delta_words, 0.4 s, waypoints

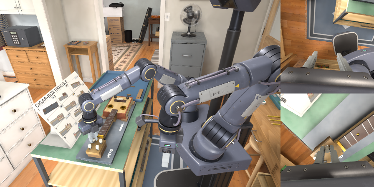R -250 672 683, -2 100 -1, 74 2 68, 16. L 77 493 422, -2 100 1, 16 -1 99, 58. Base. Camera 1606, -1 51 86, 100 2 0

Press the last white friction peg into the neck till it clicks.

R right 1 ccw 1 open 15 L right 0 B500500500
